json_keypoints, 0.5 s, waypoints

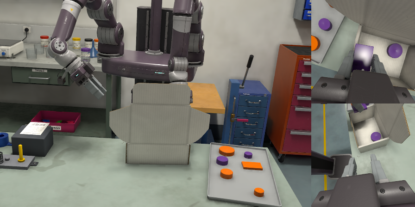R 472 -92 221, -10 69 -71, 99 13 -1, 36. L 441 208 129, 39 15 -91, 34 -94 -1, 43. Base. Camera 1712 343 657, -93 -17 -34, -20 98 5
{"right": {"points": [483.5, -175.5, 306.9, 444.0, -95.9, 221.6, 499.6, -88.7, 221.0]}, "left": {"points": [394.0, 190.2, 237.8, 451.6, 178.5, 128.5, 430.2, 238.1, 129.1]}, "base": [0.0, 0.0, 0.000]}

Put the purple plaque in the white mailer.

{"right": {"points": [483.8, -175.9, 306.7, 444.2, -96.2, 221.4, 499.9, -88.9, 220.8]}, "left": {"points": [396.1, 161.0, 153.4, 450.0, 146.5, 43.3, 434.7, 202.0, 43.6]}, "base": [-0.2, -0.1, 0.000]}
